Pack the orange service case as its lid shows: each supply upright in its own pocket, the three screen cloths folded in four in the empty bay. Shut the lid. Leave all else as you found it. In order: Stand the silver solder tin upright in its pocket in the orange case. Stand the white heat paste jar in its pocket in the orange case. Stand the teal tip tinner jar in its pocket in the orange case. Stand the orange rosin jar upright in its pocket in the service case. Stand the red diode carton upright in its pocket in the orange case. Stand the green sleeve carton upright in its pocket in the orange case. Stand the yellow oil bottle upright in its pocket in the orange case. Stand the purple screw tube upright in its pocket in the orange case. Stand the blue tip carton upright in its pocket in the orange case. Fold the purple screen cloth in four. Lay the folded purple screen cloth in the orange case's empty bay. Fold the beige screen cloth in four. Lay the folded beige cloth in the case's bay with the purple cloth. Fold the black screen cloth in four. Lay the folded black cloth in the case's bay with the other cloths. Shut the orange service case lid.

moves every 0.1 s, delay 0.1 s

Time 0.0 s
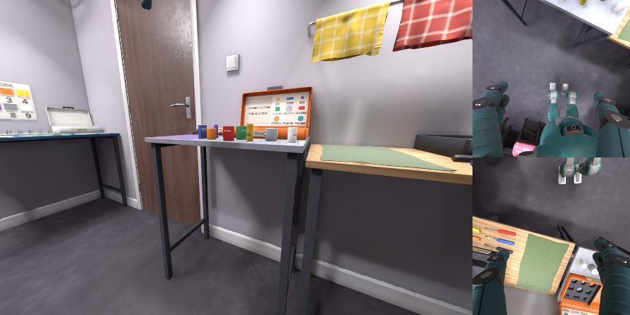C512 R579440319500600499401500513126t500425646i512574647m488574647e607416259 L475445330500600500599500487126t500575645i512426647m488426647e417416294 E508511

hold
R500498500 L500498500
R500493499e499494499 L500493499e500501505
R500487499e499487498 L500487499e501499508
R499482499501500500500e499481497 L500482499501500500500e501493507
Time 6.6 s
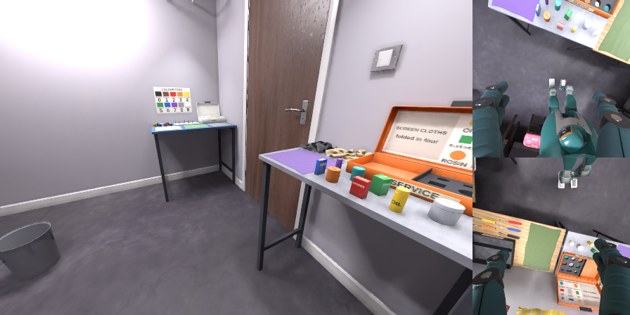C520 R617443251500600500431500572126t500425646i512574647m488574647e588418191 L542447324500600500570500428126t500575645i512426647m488426647e476423319 E546520

B534531485
B536532484
B538534483
B539535482
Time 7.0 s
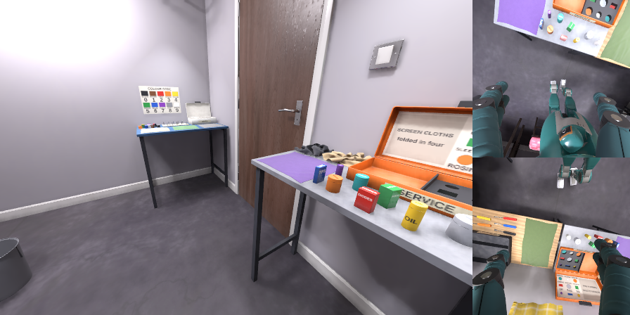C520 R617443251500600500431500572126t500425646i512574647m488574647e588419192 L543448324500600500569500428126t500575645i512426647m488426647e477424320 E546520

B541537481
B542537481
B543538481
B543538481
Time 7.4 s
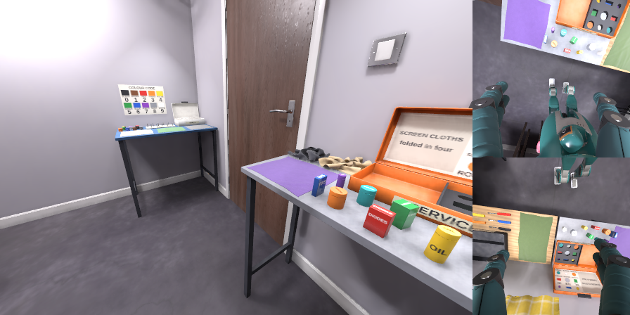C520 R618443252500600500431500572126t500425646i512574647m488574647e588419193 L544448326500600500569500428126t500575645i512426647m488426647e477424321 E546520

B543539480
B543538480
B542538481
B542537481
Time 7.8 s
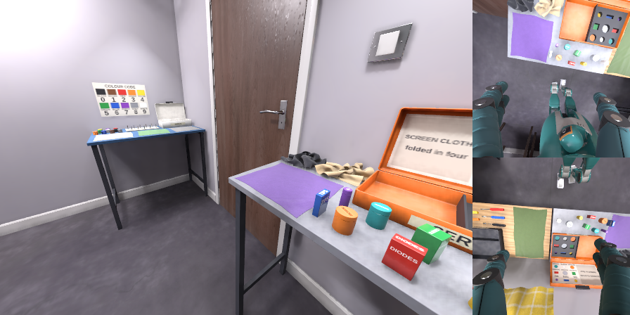C520 R616445251500600500431500572126t500425646i512574647m488574647e587421192 L542450325500600500569500428126t500575645i512426647m488426647e476425320 E546520

B541537481
B539535482
B537534483
B536532484
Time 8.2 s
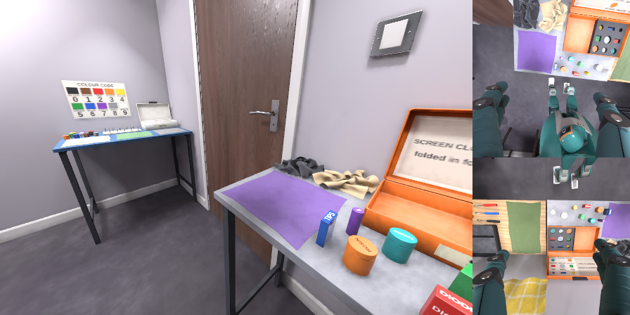C520 R616443249500600500431500572126t500425646i512574647m488574647e587418189 L542447322500600500569500428126t500575645i512426647m488426647e476423318 E546520

B533530485
B531528486
B529526487
B526523489
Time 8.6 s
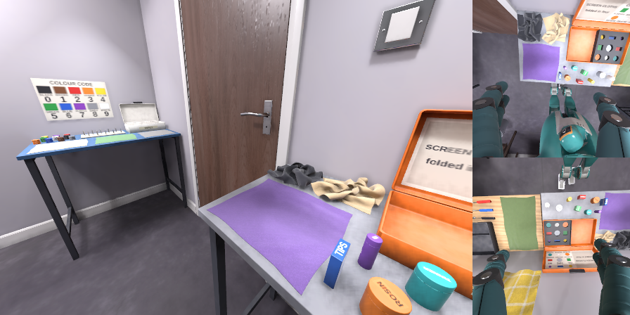C520 R618439253500600500431500572126t500425646i512574647m488574647e589415193 L543444326500600499570500428126t500575645i512426647m488426647e477420320 E546520

B523520490
R500500499 B519518491
B516515492
B513512494
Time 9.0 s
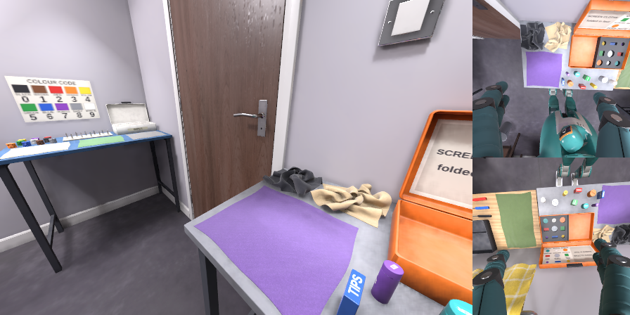C520 R617446253500600500431500572126t500425646i512574647m488574647e587422194 L543451327500600499569500428126t500575645i512426647m488426647e477426322 E546520

B509508496
B505505497
hold
hold
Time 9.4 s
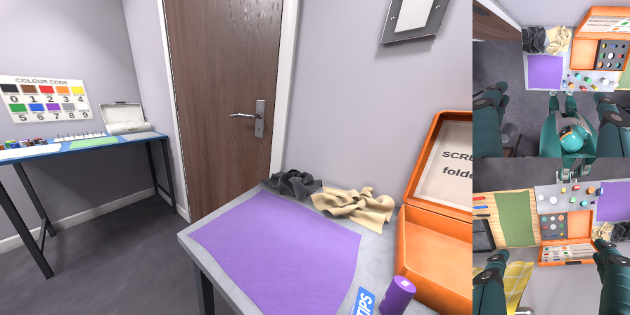C520 R614443246500600500430500572126t500425646i512574647m488574647e585419186 L539448319500600499570500429126t500575645i512426647m488426647e472423313 E546520

hold
hold
hold
E499501
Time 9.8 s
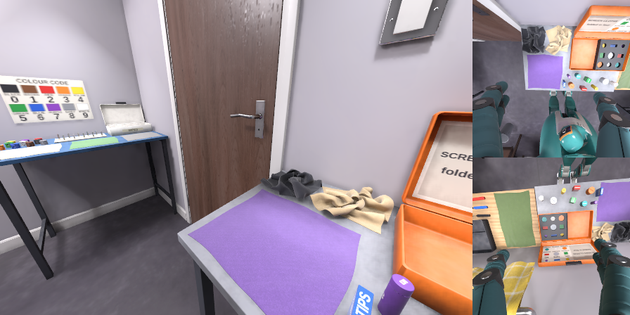C520 R614443246500600500430500572126t500425646i512574647m488574647e585419187 L539448319500600500570500429126t500575645i512426647m488426647e472424314 E546520

E484506
E457516
E423528
E392539
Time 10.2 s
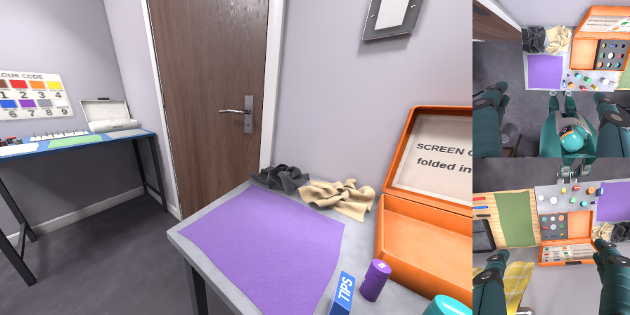C522 R615443255500600500426500567126t500425646i512574647m488574647e590419194 L536448323500600500574500433126t500575645i512426647m488426647e470424314 E537523

E369547
E359551
E362550
E378544
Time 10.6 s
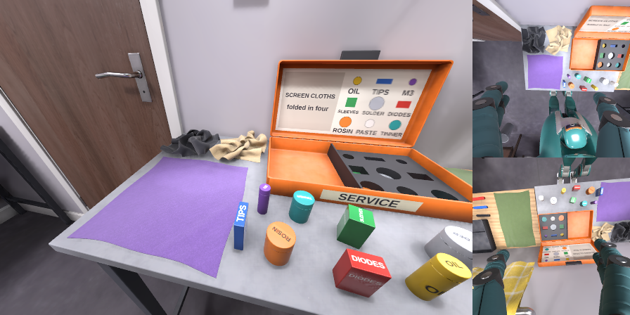C532 R587436305500600500403500523126t500425646i512574647m488574647e595412239 L485441325500600500597500478126t500575645i512426647m488426647e432417285 E504535

E406534
E442521
hold
hold
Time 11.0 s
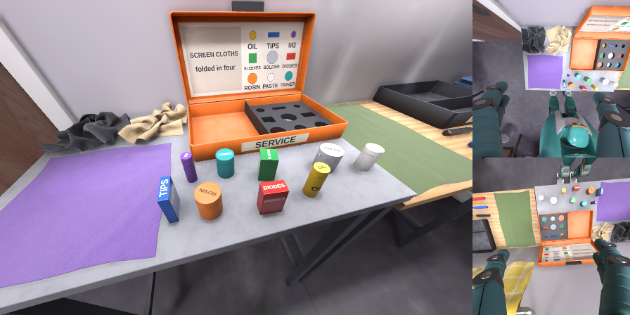C542 R542435340500600500403500476126t500425646i512574647m488574647e579411285 L442440312500600500597500525126t500575645i512426647m488426647e413415252 E486542

hold
hold
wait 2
R500506498500496500500t500503500i500497500m500497500
R500514495500492500500t500512500i500489500m500489500e513499496
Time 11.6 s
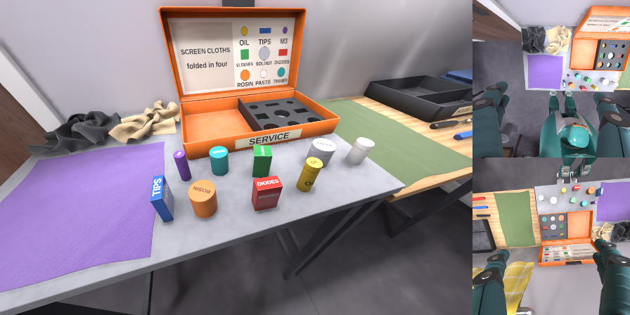C542 R538435341500600500404500472126t500425646i512574647m488574647e578411288 L438439309500600500596500528126t500575645i512426647m488426647e412415249 E485542

R501524492500487500500i500488500m500488500e521502495
R501529490500484500500t500510499i500489499m500489499
R501531490500483500500t500507499i500490499m500490499
R501533490500482500500t500506500i500489500m500489500
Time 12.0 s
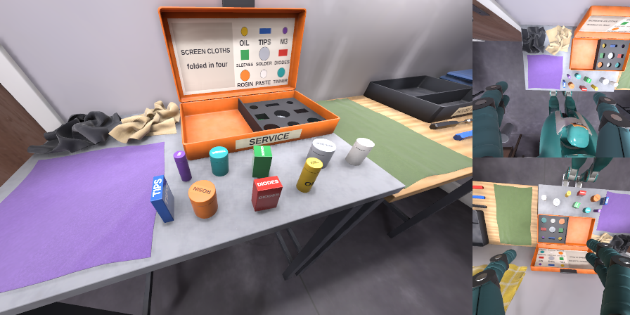C542 R538446338500600500412500453103t500439646i512559647m488559647e587413287 L439439309500600500596500528126t500575645i512426647m488426647e412415248 E485542

R501532490500482501500t500506500i500488500m500488500
R501531490500482501500t500506500i500487500m500487500
R501532490500482500500t500508500i500489500m500489500
R501532490500483500500t500508500i500495500m500495500
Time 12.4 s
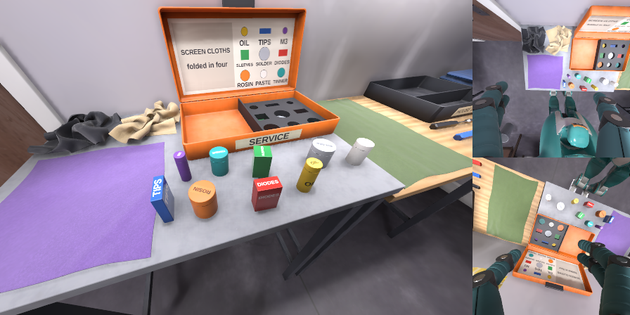C542 R539460333500600500428500431081t500446645i512545646m488545646e596419287 L439440309500600500596500528126t500575645i512426647m488426647e412415248 E485542

R500532490500483500500t500509500i500497500m500497500
R500532490500482500500t500509500
R501533489500482500500t500504500i500493500m500493500
R501532489500482500500t500499500i500499500m500499500
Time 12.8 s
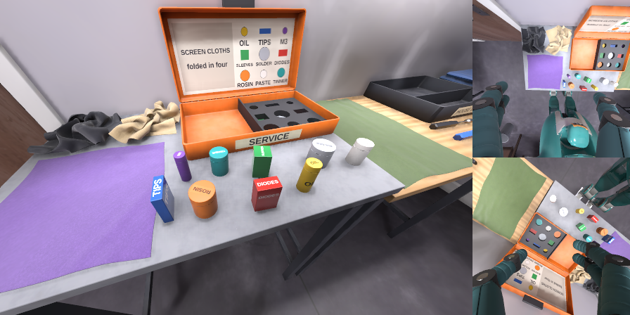C542 R539474329500600500449500414067t500457646i512540647m488540647e601424287 L438440309500600500596500528126t500575645i512426647m488426647e412415249 E485542

R501532490500482500500t500504500i500498500m500498500
R501532490500482500500t500502500i500502500m500502500
R501532490500483500500i500502500m500502500
R501531490500483500500
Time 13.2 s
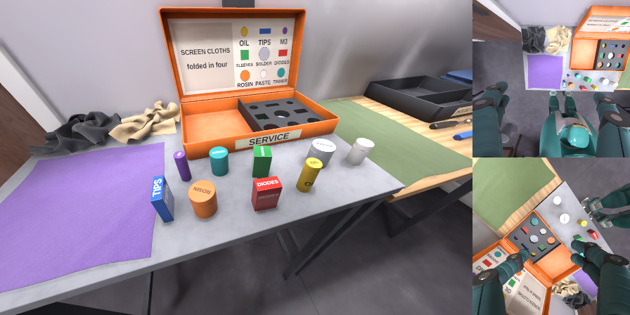C542 R540488324500600500474500403063t500459646i512538647m488538647e605430287 L438440309500600500596500528126t500575645i512426647m488426647e412415249 E485542

R500525492500486500500
R500518494500490500500
R500510497500495500500
hold
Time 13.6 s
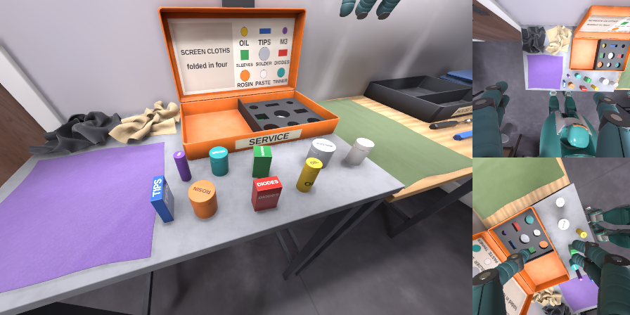C542 R540498321500600500492500400064t500459646i512540647m488540647e606433287 L438440309500600500596500528126t500575645i512426647m488426647e412415249 E485542

hold
hold
R501507498500497500500
R501515495500494500500
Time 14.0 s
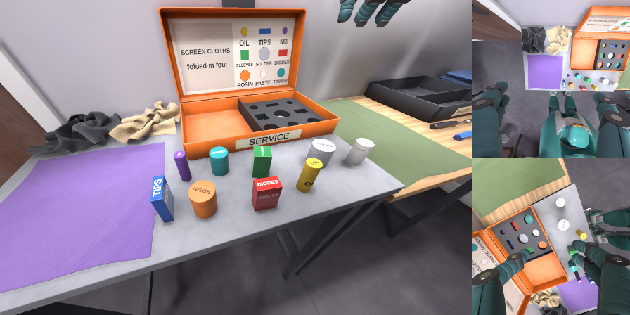C542 R540499320500600501494500400064t500459646i512540647m488540647e607433287 L438440309500600500596500528126t500575645i512426647m488426647e412415248 E485542

R501525491499492500500
R501531489500489500500
R502534488500488500500e503509502
R502534488500487500500
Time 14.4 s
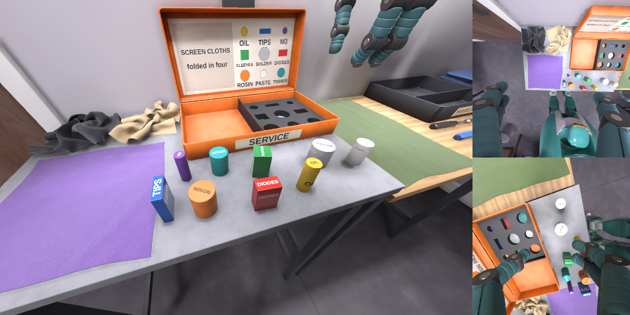C542 R541512316500600500510500400064t500459646i512540647m488540647e608437288 L439440309500600500596500528126t500575645i512426647m488426647e412415249 E485542

R502534489500487500500
R502532489500488500500
R501527490500491500500
R501520493500493500500
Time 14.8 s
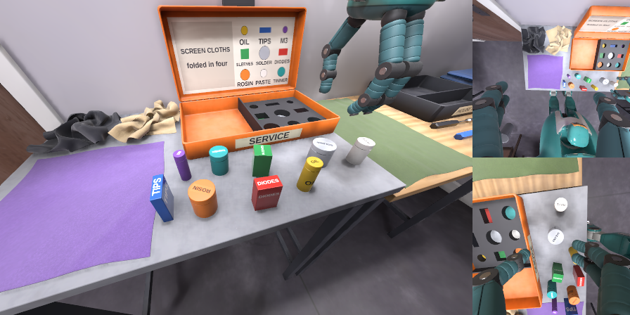C542 R541525311500600500526500404064t500459646i512540647m488540647e609442290 L439439309500600500596500528126t500575645i512426647m488426647e412415249 E485542

R500510497
R500503499 L500500500
hold
hold
R500507500t500503500i500498500m500498500
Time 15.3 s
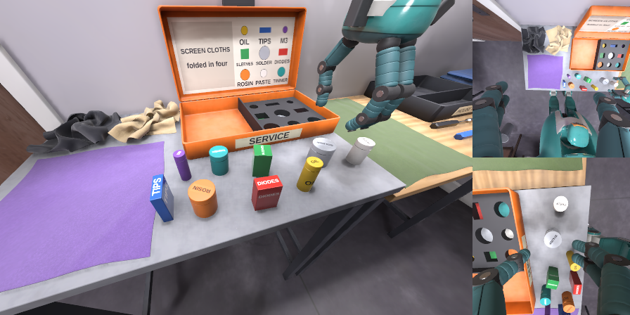C542 R541528310500600500530500405064t500459646i512540647m488540647e609443290 L439439309500600500596500528126t500575645i512426647m488426647e412415249 E485542

R499515499t500511498i500492499m500492499
R499523499t500504500i500497500m500497500
R499528499t500512498i500490499m500490499
R499527499t500496501i500502501m500502501e494510506
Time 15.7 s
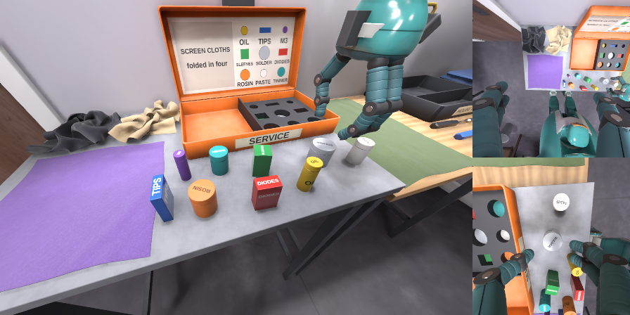C542 R541535310500600500530500404053t500465645i512535646m488535646e607448292 L439439309500600500596500528126t500575645i512426647m488426647e412415249 E485542

R500523500
R500517500
R500514499i500502500m500502500
hold
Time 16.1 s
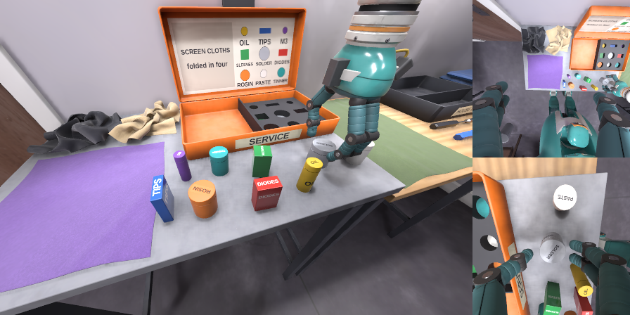C542 R541545309500600499530499404057t500462646i512536647m488536647e605452294 L439440309500600500596500528126t500575645i512426647m488426647e412415249 E485542

hold
R500500500
R500500500
Rt500504500i500496500m500496500
Rt500505500i500495500m500495500
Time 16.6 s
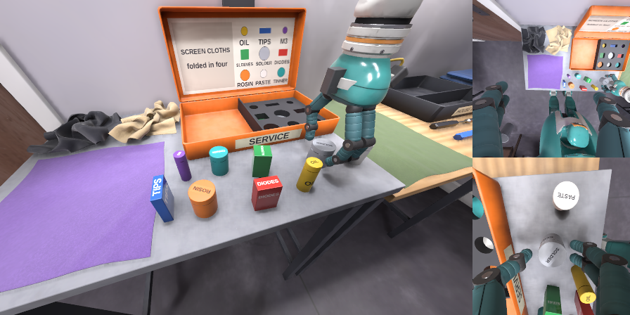C542 R541546310500600500530500404057t500462646i512536647m488536647e605452294 L439439309500600500596500528126t500575645i512426647m488426647e412415249 E485542

Rt500505500i500495500m500495500
Rt500505500i500495500m500495500
Rt500505500i500495500m500495500
Rt500505500i500494500m500494500
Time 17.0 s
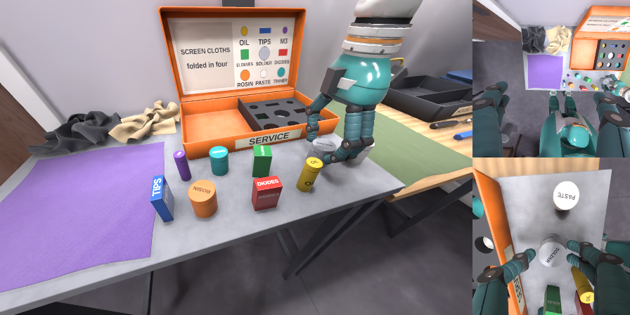C542 R541546310500600500530500404044t500469646i512530647m488530647e605452294 L439439309500600500596500528126t500575645i512426647m488426647e412415249 E485542

Rt500506500i500494500m500494500
Rt500506500i500494500m500494500
Rt500501500i500499500m500494500
Rt500503499i500497499m500498499
Rt500507498i500495498m500496498
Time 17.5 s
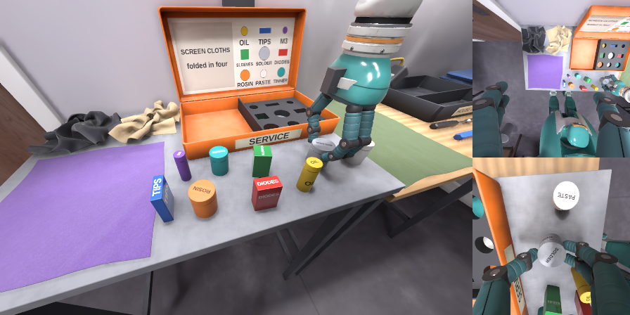C542 R541546310500600500530500404036t500472646i512526647m488525647e605452294 L439439309500600500596500528126t500575645i512426647m488426647e412415249 E485542

Rt500511497i500493498m500494498
Ri500493498
Rm500493498
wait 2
R500492500
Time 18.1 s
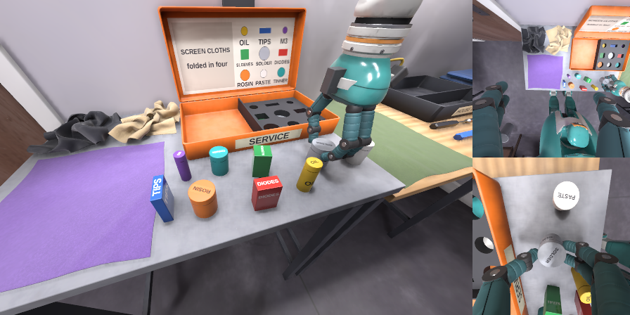C542 R541546310500600500530500404034t500473646i512525647m488525646e605452294 L439439309500600500596500528126t500575645i512426647m488426647e412415249 E485542

R500483500
R500472500
R500466502
R498469511
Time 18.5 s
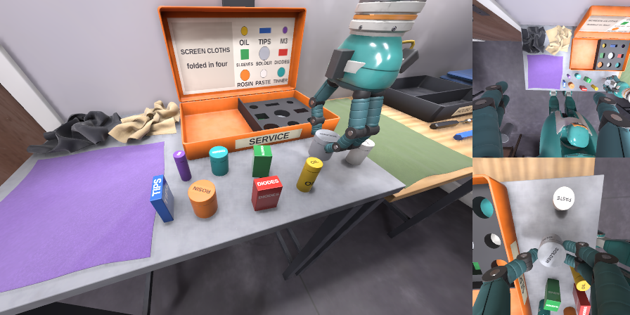C542 R541537310500600500530500404034t500474646i512525647m488525646e607447292 L439439309500600500596500528126t500575645i512426647m488426647e412415249 E485542

R495477521
R492487530e487495507
R492496535
R492500536
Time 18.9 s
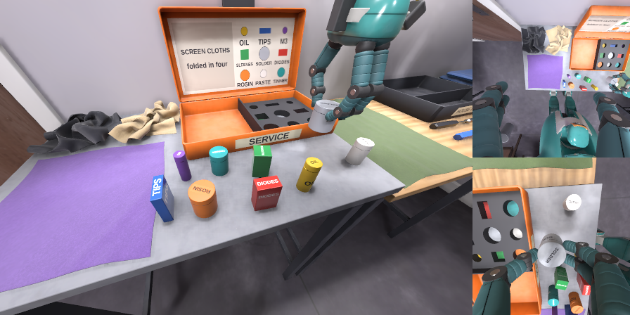C542 R538529320500600500530500404034t500473646i512525647m488525646e603445294 L439439309500600500596500528126t500575645i512426647m488426647e412415248 E485542

R492501535
R492499537
R492499537
R492500537
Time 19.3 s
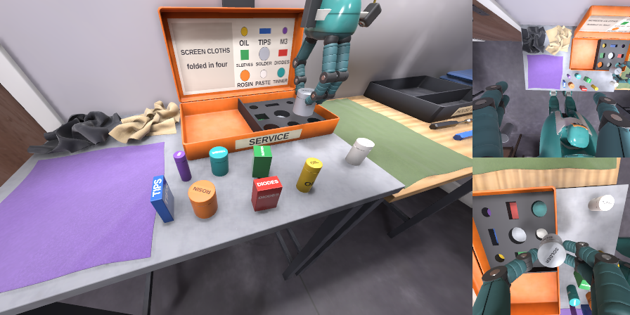C542 R535529336500600499530499404034t500473646i512525647m488525646e594448299 L439440309500600500596500528126t500575645i512426647m488426647e412415248 E485542

R492501535
R493505531
R494511525
R496516515
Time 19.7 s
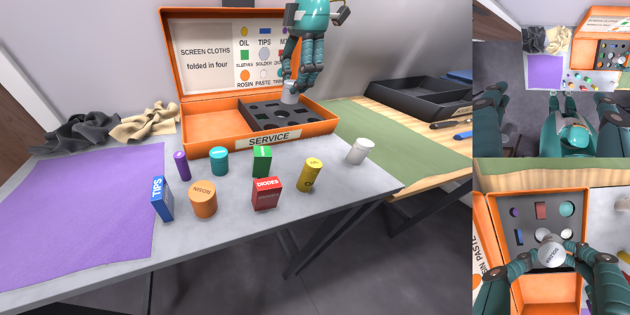C542 R531531350500600499530499404034t500473646i512525647m488525646e584453303 L439440309500600500596500528126t500575645i512426647m488426647e412415248 E485542

R498518506
R500516501
R500512501501500500500
R500506500
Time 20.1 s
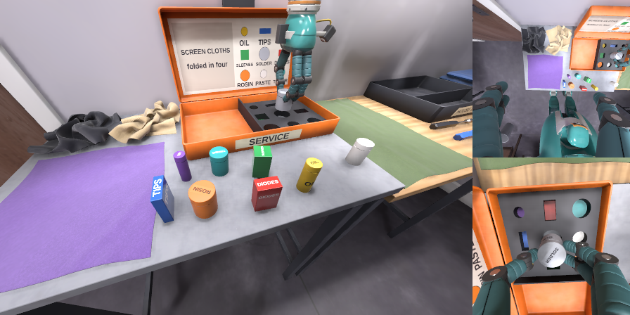C542 R531538353500600500530500404034t500473646i512525647m488525646e582457304 L439440309500600500596500528126t500575645i512426647m488426647e412415248 E485542

R500502499
hold
hold
R501501500
R501503500
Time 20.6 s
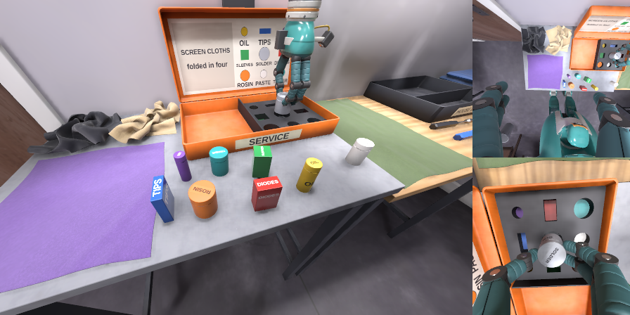C542 R531539353500600500530500405034t500473646i512525647m488525646e583457304 L439440309500600500596500528126t500575645i512426647m488426647e412415248 E485542

R501503500
R500503500
R500504500
R500506499
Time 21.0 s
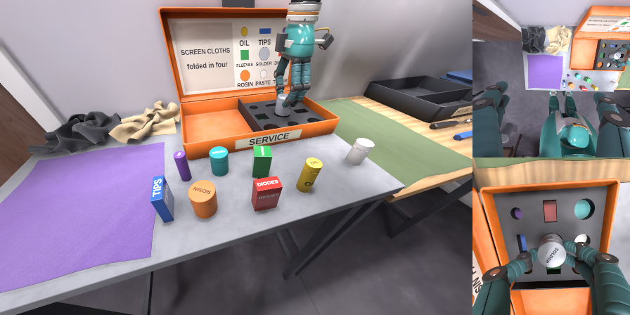C542 R531540353500600500530500404034t500473646i512525647m488525646e582458304 L439440309500600500596500528126t500575645i512426647m488426647e412415248 E485542

R500507500e498500501
R500508500
R500507500
R500506500
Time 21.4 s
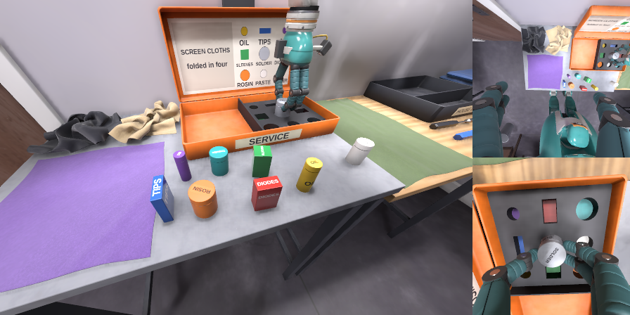C542 R531544352500600500530500405034t500473646i512525647m488525646e582459304 L438440309500600500596500528126t500575645i512426647m488426647e412415249 E485542

hold
hold
hold
R501500500t500505498i500496499m500497499
Rt500500501i500499500m500499500
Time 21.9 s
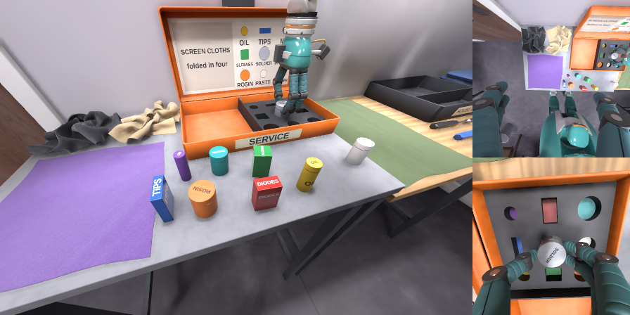C542 R531545352500600500530500405035t500473646i512525647m488525646e582459304 L439439309500600500596500528126t500575645i512426647m488426647e412415249 E485542

R500500500t500498500i500502500m500501500
Rt500497500i500503500m500503500
Rt500497500i500504500m500504500
Rt500498500
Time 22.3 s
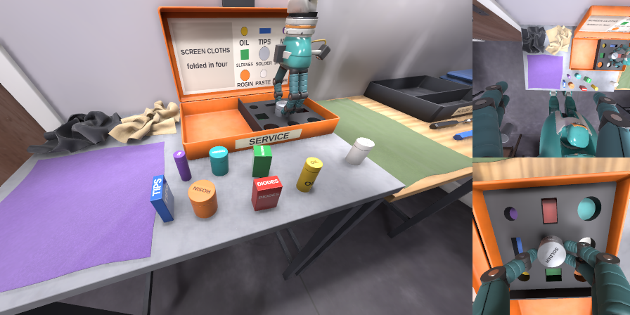C542 R531545353500600500530500405041t500470646i512528647m488527647e582460304 L439439309500600500596500528126t500575645i512426647m488426647e412415249 E485542

hold
Rm500501500
Rm500501500
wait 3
R500495500
R500488500
R500481500
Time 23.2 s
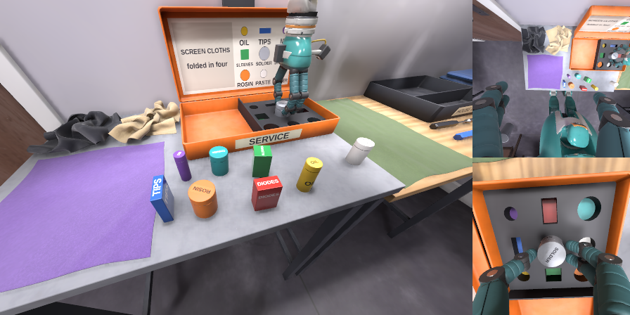C542 R531543352500600500530500404044t500469646i512530647m488530647e582458304 L439439309500600500596500528126t500575645i512426647m488426647e412415249 E485542

R500478500
R500485500
R500495500
hold
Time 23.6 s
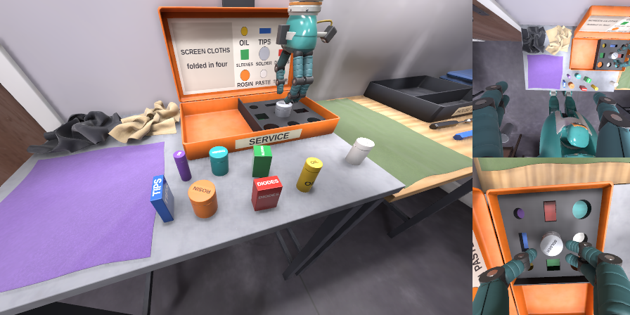C542 R531536352500600500530500405044t500469646i512530647m488530647e583455304 L439439309500600500596500528126t500575645i512426647m488426647e412415249 E485542

hold
R502489497t500501500i500499500m500499500
R505480492500501500500
R511481484500507500500
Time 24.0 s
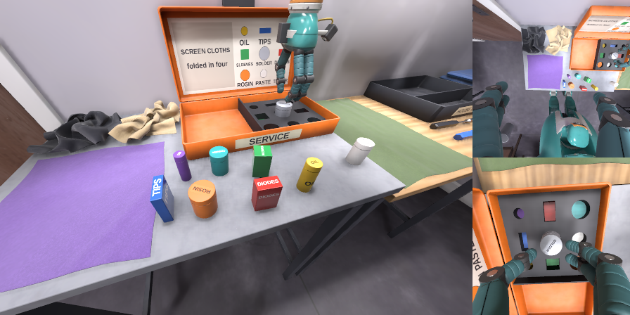C542 R532533352500600500529500404043t500469646i512530647m488529647e585452303 L439439309500600500596500528126t500575645i512426647m488426647e412415249 E485542

R517489476500514500500
R521494471500516500500
R522497468499516500500
R523498466499517500500
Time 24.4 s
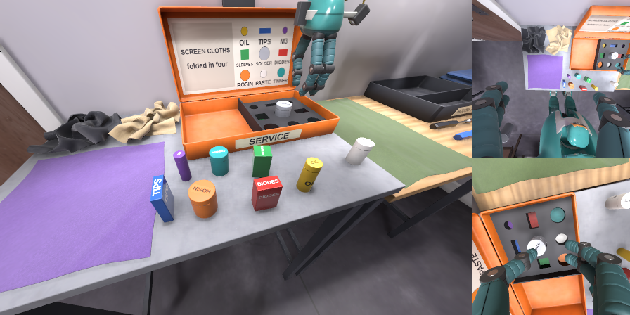C542 R539529341500600501511501401042t500470646i512529647m488529647e598447297 L439439309500600500596500528126t500575645i512426647m488426647e412415249 E485542

R524498465499517500500
R524498466500517501500e529489478
R523499466500517501500
R523498467499517500500
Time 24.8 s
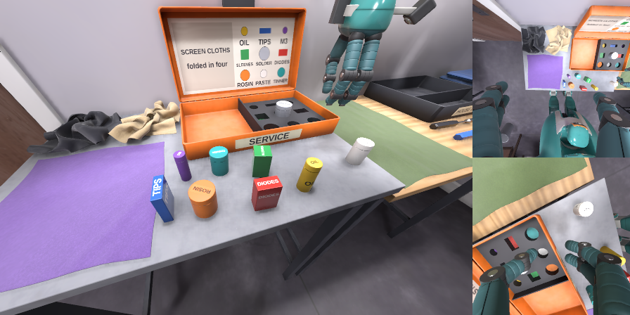C542 R550528326499600501485501401042t500470646i512529647m488529647e611443288 L439439309500600500596500528126t500575645i512426647m488426647e412415249 E485542

R523500467499517500500
R521504471499514500500
R517510476499511500500
R510516486499507500500
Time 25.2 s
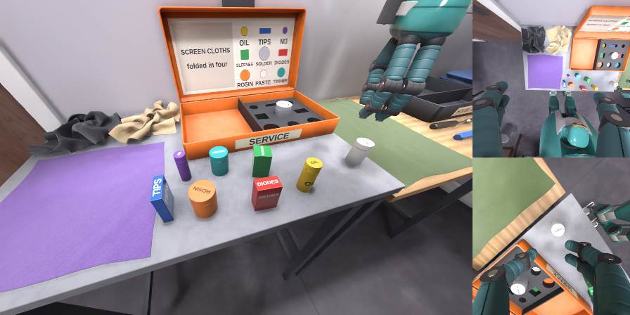C542 R559529313500600500463500407042t500470646i512529647m488529647e621442279 L439440309500600500596500528126t500575645i512426647m488426647e412415249 E485542

R503518495
R500512500
hold
hold
